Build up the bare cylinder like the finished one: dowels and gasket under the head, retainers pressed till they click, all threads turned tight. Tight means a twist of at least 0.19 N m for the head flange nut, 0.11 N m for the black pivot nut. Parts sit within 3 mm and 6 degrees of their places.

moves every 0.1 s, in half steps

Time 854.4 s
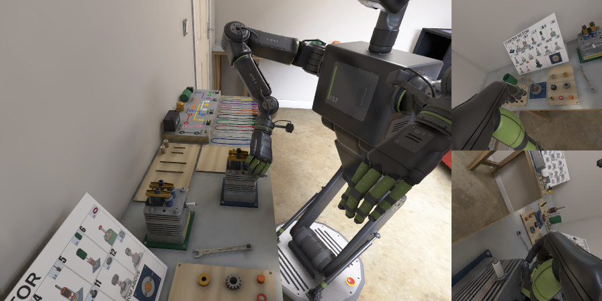C534 R526632415456589488520496402002t518535605i518559609m507544572r490540564l479539557e511546500 L565577334500600501591500542096t515512623i521394624m504394625r487393622l472396602e644575323

Rt505528479i508471474m500500497r500500497l500500498
Rm500500497l500500498
Rm500500497r500500497l500501498
R502500502500508500500t504527480i508469473m500500497r500500497l501501498
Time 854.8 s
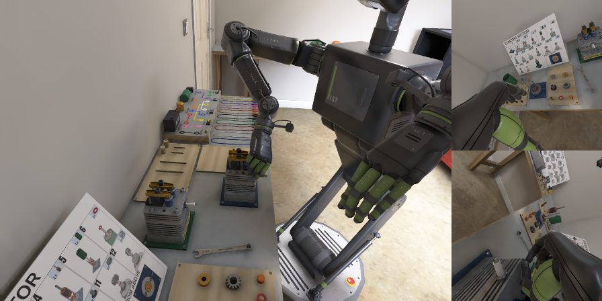C534 R525632415456589488520496402001t518536605i518560609m507544568r490540561l479540555e511546500 L565577335500600501591500542096t515512623i521394624m504394625r487393622l472396602e644575323

R502500502500522500500e499506480
R502500502500530500500t504526480m500500497r500501497l500501498
R502500502500534500500
R502500502500536500500
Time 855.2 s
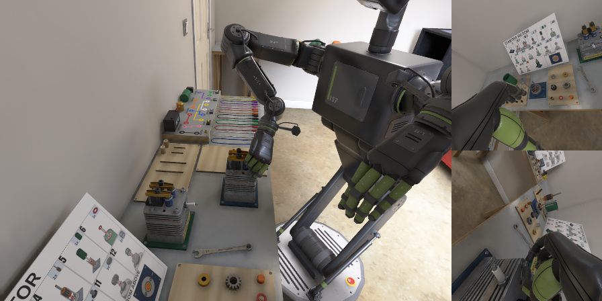C534 R525632415455589496500496400000t518537605i518560609m507544565r490541557l479541552e511548496 L565577334500600501591500542096t515512623i521394624m504394625r487393622l472396602e644575323

R502500502500536500500m500501498r499501499l500501499
R500500502500534500500e505510458
R500500502500534500500
R500500502500534502500i508469472r500502499
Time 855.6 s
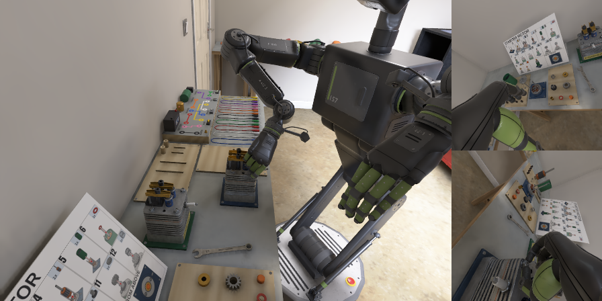C534 R525632416456589508475496403001t518537605i518560609m507545563r490542556l478542551e511550488 L565577334500600501591500542096t515512623i521394624m504394625r487393622l472396602e644575323

R500500502500536502500
R500500502500536500500
R500500502500534500500e509508460
R500500502500534500500e507516466
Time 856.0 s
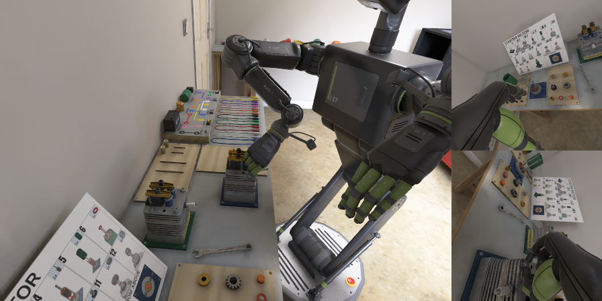C534 R526632416459589519451496413001t518537605i518560609m507545563r490543556l479542551e512553480 L565577334500600501591500542096t515512623i521394624m504394625r487393622l472396602e644575323

R500500502500536500500e501536478
R500500502500536500500
R500500504502534500500
R500500504502526500500
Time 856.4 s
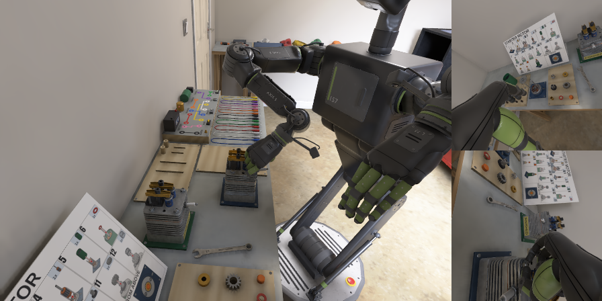C534 R526632417465589529431496428001t518537605i518560609m507545563r490543556l479542551e513559475 L565577334500600501591500542096t515512623i521394624m504394625r487393622l472396602e644575323

R500500502500514500500
hold
hold
Rt501514492i504481488
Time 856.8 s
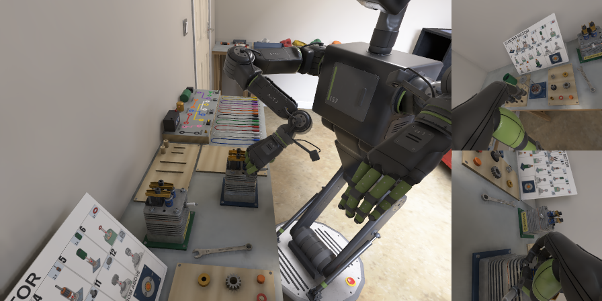C534 R526632417467589530426496432001t518537605i518560609m507545563r490543556l479542551e514560473 L565577334500600501591500542096t515512623i521394624m504394625r487393622l472396602e644575323

Rt500499500i500499500
R502500500t500498500i500502500
Rt500496501i499505500
Rt500493502i499508500m500499503r500499502l500499502
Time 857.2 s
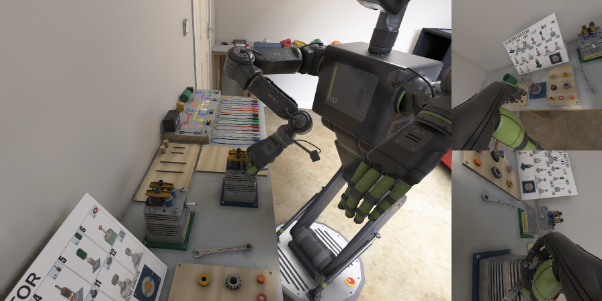C534 R526633416467589531426496433006t517533606i518563609m507545563r490543556l478542551e514560473 L565577334500600501591500542096t515512623i521394624m504394625r487393622l472396602e644575323

Ri499505499m500499507r500499505l501498505
Rt500496500m500498507r500499505l501497506
Rm500499507r500499505l501498505
Rm500500505r500499505l501499503
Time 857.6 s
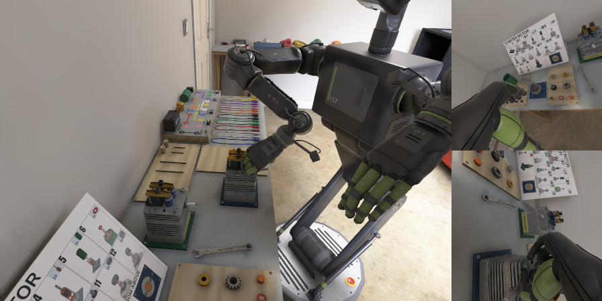C534 R526633416467589531426496433011t517528606i517567608m507543571r490542562l478539558e514560473 L565577334500600501591500542096t515512623i521394624m504394625r487393622l472396602e644575323

Rr500499504l501500502
R500498504500492500500r500499503
R500498504500456500500i500499500
R500498504500418500500
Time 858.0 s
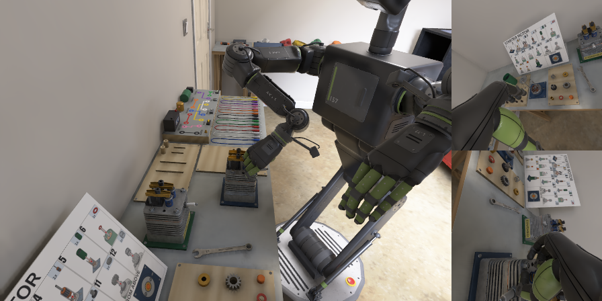C534 R526633416461589523443497418012t517528606i517566608m507543574r490540566l479539559e513559477 L565577334500600501591500542096t515512623i521394624m504394625r487393622l472396602e644575323

R500498504500400500500e479460603
R500498504500398500500
R500498502498412498500
R500498502498430498500e502470566
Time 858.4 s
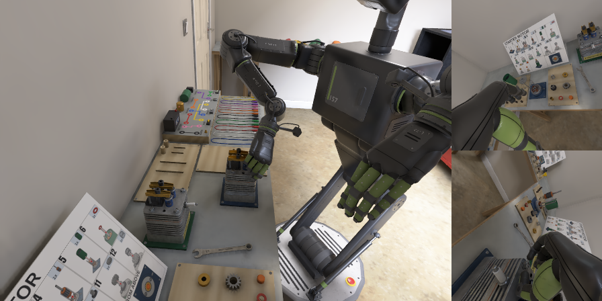C534 R525633415455589493508497400012t517528606i517566608m507543574r490540566l479539559e510552498 L565577335500600501591500542096t515512623i521394624m504394625r487393622l472396602e644575323

R500498502498458500500
hold
hold
hold
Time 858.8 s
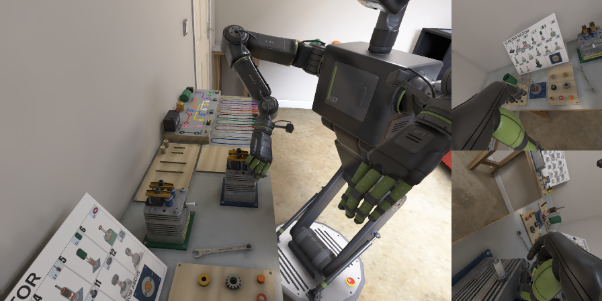C534 R525633415456589488520496402012t517528606i517566608m507543574r490540566l479539559e510549502 L565577334500600501591500542096t515512623i521394624m504394625r487393622l472396602e644575323

Rt500505500i500495500
hold
R502498502i501495500
Ri501494499
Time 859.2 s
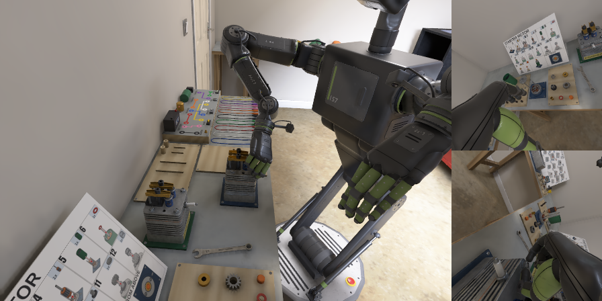C534 R525632415456589488520496402005t517533606i518561608m507543574r490540566l479539559e510549502 L565577334500600501591500542096t515512623i521394624m504394625r487393622l472396602e644575323

Rt500501500i501495500
Rt500501500i500499500
Ri500499500
R500500504500502500500t501510494i502489493m500500499r500500499l500500499
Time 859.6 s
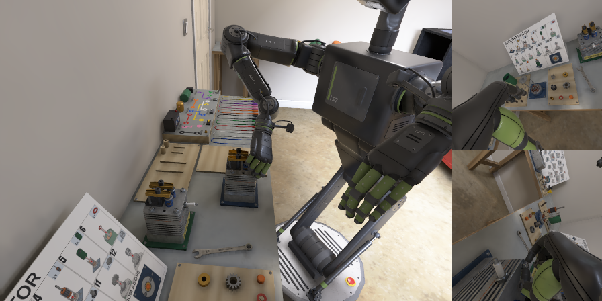C534 R526632415456589488520496402003t517534606i518559608m507544574r490540566l479539559e510549502 L565577334500600501591500542096t515512623i521394624m504394625r487393622l472396602e644575323

R498500504500514500500t503522486i505478484m500500497r500500497l500500498
R498498504500526500500t505530478i507471476l500500497
R498498504500532500500m500500497r500500497
R498500504500536500500t505530476m500500497r500500497l501501497
